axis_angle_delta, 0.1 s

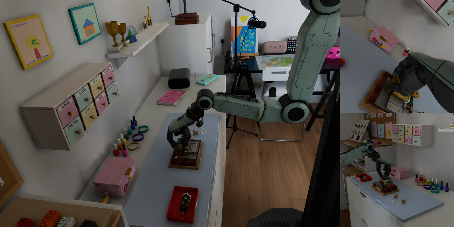R 586 -39 964, 0 0 -100, 98 -19 0, 17, tips 19 38 148, 30 73 150, 8 74 149, -13 52 67. Camera 500 873 1658, 11 -86 -49, -99 -5 -12

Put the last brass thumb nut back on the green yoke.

position: 0.0 0.0 -0.1; rotation: 0.00 0.00 -1.00 4.5; gripper: 0.2; thumb: 0.1 1.5 -0.4; index: -0.1 -0.8 -0.2; middle: 0.0 -0.7 -0.2; ring: 0.0 0.0 0.0
